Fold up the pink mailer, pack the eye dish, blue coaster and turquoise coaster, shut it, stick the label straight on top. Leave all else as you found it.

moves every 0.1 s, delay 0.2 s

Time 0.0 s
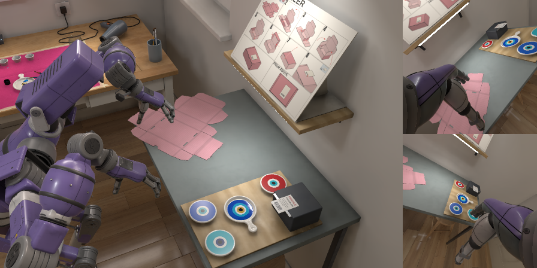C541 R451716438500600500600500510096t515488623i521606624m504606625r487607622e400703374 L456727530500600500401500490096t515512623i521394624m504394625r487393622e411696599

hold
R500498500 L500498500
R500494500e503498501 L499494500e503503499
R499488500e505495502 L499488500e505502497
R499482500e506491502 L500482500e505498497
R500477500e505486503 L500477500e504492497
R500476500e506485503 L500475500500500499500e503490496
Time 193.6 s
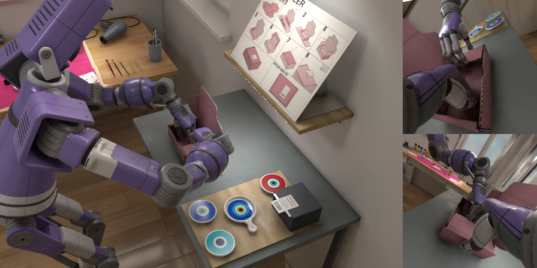C541 R494757523485596524465472589055t515511624i521581625m504582625r487583622e479699430 L481766548500600500420501560005t515467624i515439625m507456575r490460566e391729567

R502508499495500499500
R502509499495501499500
R502509499495501498500
R502509498495500498500 Li499496501
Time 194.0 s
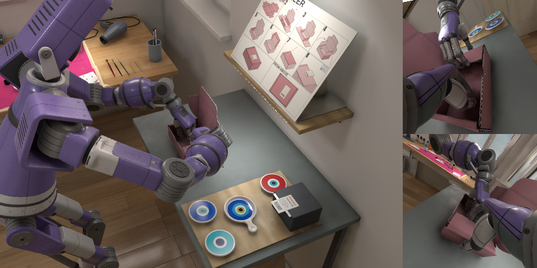C541 R494758523488598516464480591053t515513624i521581625m504581625r488583621e480697432 L480766548501600500420501560005t515467624i515438625m507456575r490460566e391729567

R502507498495500499500t501512498i499489499m500493499r500496500
R502505499496500499500
R502505499496501499500t500511499i499489499m500497500r500496500 Li499496502
R502505498496501499500m500498500r500496500
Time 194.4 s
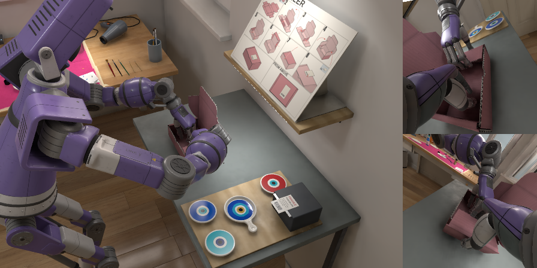C541 R494761522491599509464488592044t516518624i521578625m504575624r488581622e480696433 L481766548500600500420501560005t515467624i515439625m507456575r490460566e391729567

R502506498496500499500i500489499m500498500
R502506498496500499500r500496500
R503507497497500499500 Li499494501
R503506496497500499500
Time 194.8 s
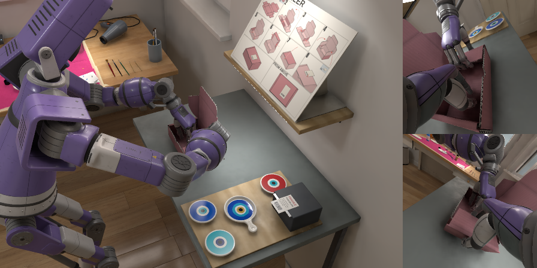C541 R494762522493600504464493593040t515520624i521577625m504573624r488579622e481695435 L481766548501600499420501560005t515468624i515440626m507457575r490460566e390729567

R503506496r499496499
R503506496497500499500i500491499 Li499494500
R504506495
R504506495498501500500i500490499r500497500
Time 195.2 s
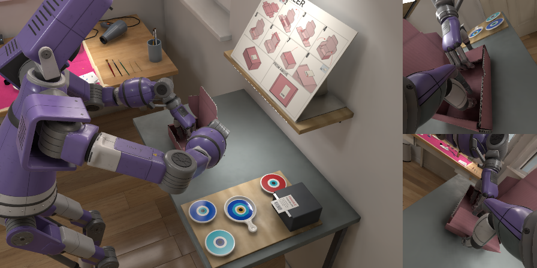C541 R494762522494600501463497593038t515522624i521576625m504572624r488578621e481694436 L481766548501600499420501560005t515468624i515439626m507456575r490460566e390729567

R504505495498501500500i500491500 Li499495501
R504505495t501506499i500492500
hold
Ri499490499 Li499496501
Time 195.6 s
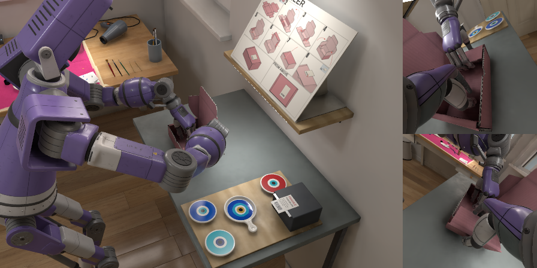C541 R494763521495600498463500593036t515523624i521577625m504572624r488578621e482694436 L480766548500600499420501560005t515467624i515438625m507456575r490460566e391729567

R503504496t501504499i499492499r500498500
R502501498503500502500t500501500i500497500r500499500
R501498502506500503500t500499500i500501500m500501500r500501500 Lt499505501
R500496505508501504500t500499500i501502500m500502500r500502500e498504494 Lt499505502
R499494507509501504500t500501500i500501500m500501500r500501500e498504495 Li499496502
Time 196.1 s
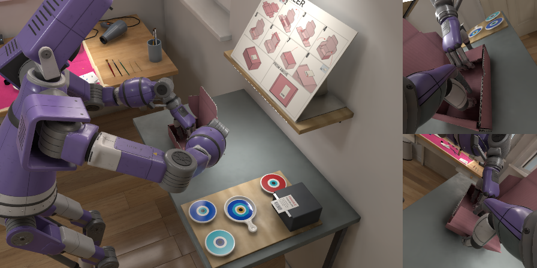C541 R494762521494600501463497593039t515521624i521578625m504572624r488578621e481695435 L481766548500600500420501560005t515467624i515438625m507456575r490460566e391729567

R499492507511500504500t500502500i500501500m500501500r500501500
R500491504512500504500t500501499i500503500m500503500r500503500 Lt499505501i499497501
R501491502512500505500t500495499i500510500m500510500r500510500
R501491501511500505500t500500499i500506500m500505500r500506500
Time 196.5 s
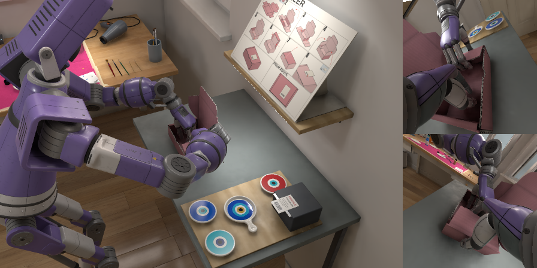C541 R493760524489598515464482592048t515514625i521580625m504574624r488580621e480698432 L481766548500600500420500560006t515468625i515439626m507457575r490460566e391729567

R500492501512500505500t500495500i500507500m500508501r500507500
R501492500513500505500i500501500m500504501r500502500
R501492499514500506500t500492500i500506500m500509501r500507500
R502493499514500506500t500493500m500507500r500505500 Lt499504500
